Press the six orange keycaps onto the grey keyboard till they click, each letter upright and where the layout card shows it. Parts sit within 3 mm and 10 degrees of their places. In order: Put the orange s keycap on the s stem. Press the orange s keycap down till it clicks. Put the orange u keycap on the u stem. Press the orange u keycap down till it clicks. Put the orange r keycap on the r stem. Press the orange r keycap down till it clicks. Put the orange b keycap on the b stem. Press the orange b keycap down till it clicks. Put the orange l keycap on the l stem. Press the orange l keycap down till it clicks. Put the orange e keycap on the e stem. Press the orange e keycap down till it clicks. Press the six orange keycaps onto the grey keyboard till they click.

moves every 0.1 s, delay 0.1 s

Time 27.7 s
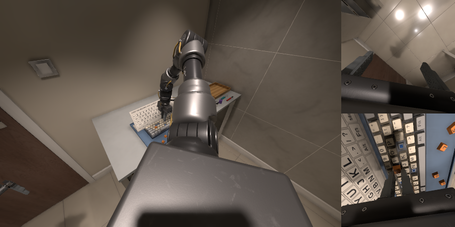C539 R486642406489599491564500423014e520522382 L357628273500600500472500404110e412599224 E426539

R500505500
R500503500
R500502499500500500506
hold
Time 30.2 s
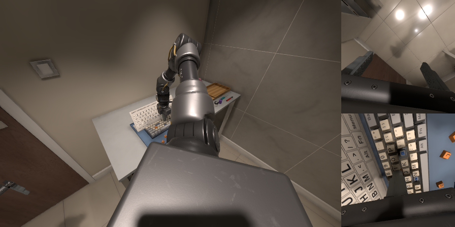C539 R488646409500600501564501423000e514524384 L357628273500600500472500404110e412599225 E426539

hold
R500506499 L499501502
R500501499
R500495499e497492497
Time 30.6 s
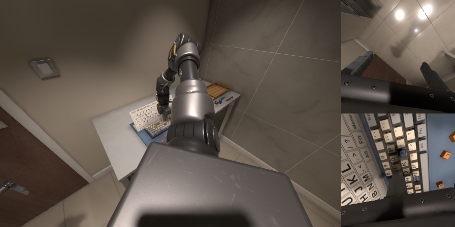C539 R488645409500600501564501423000e514524383 L357628273500600500472500404110e412599225 E426539

R500489498499501500500e498489496 L500499500
R499486489499508500500
R499489477499517501525
R499494466499527503500
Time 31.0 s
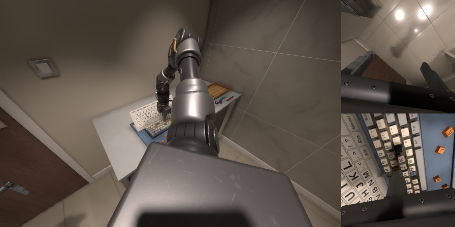C539 R488641405500600499558500418000e515520381 L357628273500600500472500404110e412599224 E426539

R498498459499533504500
R498501454498536504500e517497497
R498502454499536504500e512499498 L500500500
R498504455500536504500e509503500
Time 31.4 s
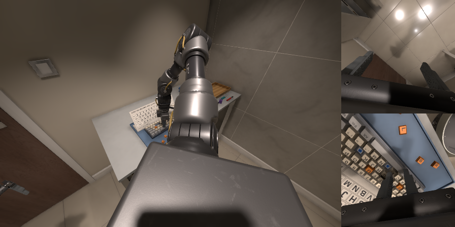C539 R487641388494600499514500401025e522518380 L357628273500600500472500404110e412599224 E426539

R497507455500536504500e505508503
R498509459500533504500
R498511465500529504500
R498511475500521503500
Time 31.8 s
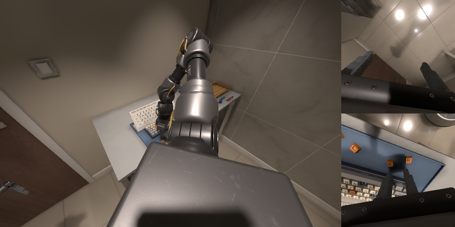C539 R486643373489599504471501404025e525521381 L357628273500600500472500404110e412599224 E426539

R498510485500513501500
R499506493500506500500
hold
hold
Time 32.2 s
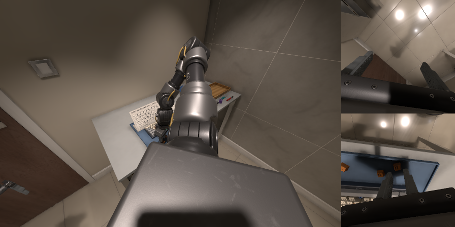C539 R485647365488599507450500413025e524528383 L357628273500600500472500404110e412599224 E426539

R500500500
hold
R499504501
R499507501
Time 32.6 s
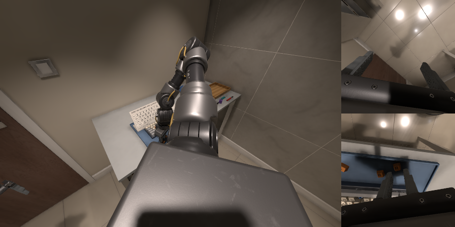C539 R485647365488599507451500413025e524528383 L357628273500600500472500404110e412599224 E426539

R499508501
R500507500
R500505500
R500502500500500500487
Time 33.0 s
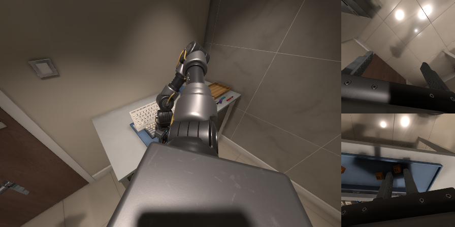C539 R485650365488599506451500413025e525532384 L357628273500600500472500404110e412599224 E426539

hold
hold
R500500500
R500499500
R501493499
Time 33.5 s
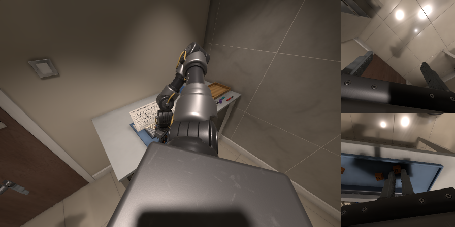C539 R485651366488599506451500413014e525532384 L357628273500600500472500404110e412599224 E426539

R502485499
R502479498500499500500
R502477499500496500500
R500482505500484500500
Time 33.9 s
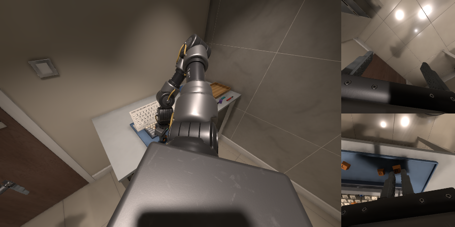C539 R486644365488599506452500412014e524526382 L357628273500600500472500404110e412599224 E426539

R497488511500470500500
R495492516500459500500
R495494519500454500500e503491496
R495495519500452500500e498493498
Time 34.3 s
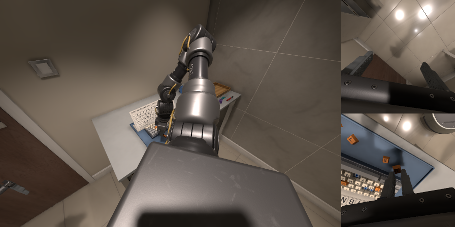C539 R484639370486599501494500400014e527518379 L357628273500600500472500404110e412599224 E426539

R494496519500450500500e495497500
R494497519500450500500e492499501
R495498519500451500500e488499501
R496498519500452500500e484499501
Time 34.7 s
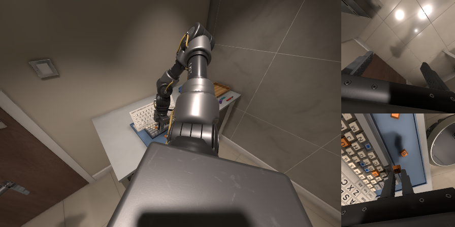C539 R482638378489599491561500421014e525517379 L357628273500600500472500404110e412599224 E426539

R496498519501452500500e480499501
R495499519501451501500e476499501
R495500520500451500500e472499501
R496501521500451500500e468499500
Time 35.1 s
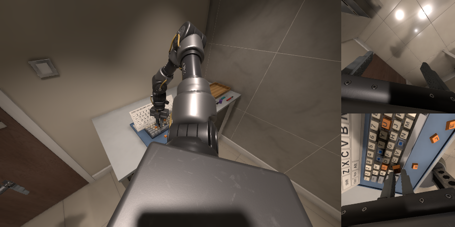C539 R481637385496599487595500470014e517516379 L357628273500600500472500404110e412599224 E426539

R496502520500452500500e468499499
R496503518500455500500e468500498
R497504516500460500500e471501497
R498506512500471501500e479503498
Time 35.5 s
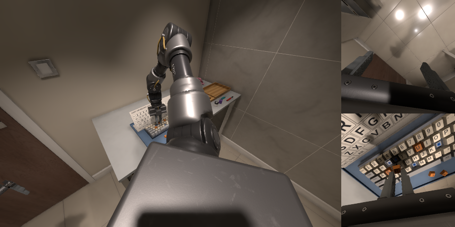C539 R479639394506599487590500544014e504516379 L357628273500600500472500404110e412599224 E426539

R499506507501482501500e487504500
R501504503501492500500e495503501
hold
hold
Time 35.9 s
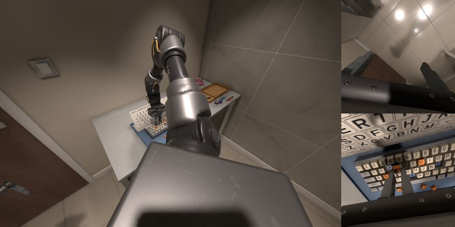C539 R478641397509599490577500564014e497517379 L357628273500600500472500404110e412599224 E426539

hold
R500503498
R500506498
R500506499
R500505500
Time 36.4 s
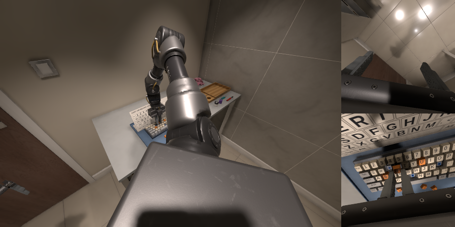C539 R479642397509599490577500564014e497519379 L357628273500600500472500404110e412599224 E426539

R500504500
R500502499500500500506
hold
hold
